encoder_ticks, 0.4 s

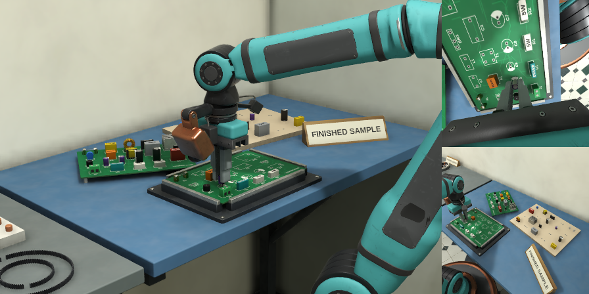R joints -18 -31 136 0 75 -67, 327 84 53, 0 0 -100, -100 9 0, 12. Base. Camera -585 1161 601, 61 -72 -33, -77 -64 -1
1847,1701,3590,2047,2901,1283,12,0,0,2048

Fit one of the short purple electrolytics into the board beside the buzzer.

1847,1703,3598,2047,2891,1283,9,0,0,2048
